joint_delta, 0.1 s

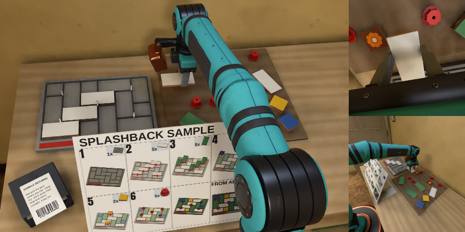R joints 6 14 90 0 76 -86, 792 -81 87, 0 0 -100, -98 17 0, 49. Base. Camera 111 231 884, 54 -24 -81, -32 -95 6

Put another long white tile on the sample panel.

R456514471502511544491 B500500500
